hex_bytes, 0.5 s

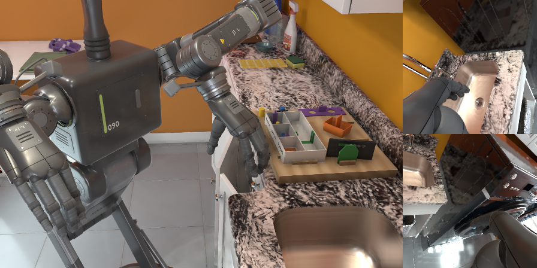R -226 399 458, 0 100 0, 76 0 -65, 96, tips 15 -12 123, 21 106 124, 4 106 125, -13 107 122, -28 104 102. L 63 466 668, 0 100 0, -76 0 65, 96, tips 15 12 123, 21 -106 124, 4 -106 125, -13 -107 122, -28 -104 102. Base. Camera 1663, 0 52 86, 100 0 0

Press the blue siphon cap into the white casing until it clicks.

7FA8028028008008000008008008008008008008008008008008008008008008008067FE80180080080038E8008008007BB80080081AB0D61A81AB5065E84EAB97D0800800800
